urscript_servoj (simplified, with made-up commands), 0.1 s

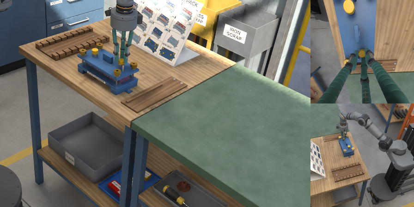R joints 12 40 54 61 -21 76 -24, 509 -410 980, 0 0 -100, 76 65 0, 24. Torso joints 826. Base. Camera -559 -1476 1812, 64 52 -57, 68 -73 10
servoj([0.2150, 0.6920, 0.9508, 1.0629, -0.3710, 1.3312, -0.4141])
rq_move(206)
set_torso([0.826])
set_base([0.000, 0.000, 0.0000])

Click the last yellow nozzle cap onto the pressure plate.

servoj([0.2159, 0.6890, 0.9795, 1.0553, -0.3703, 1.3106, -0.4021])
rq_move(255)
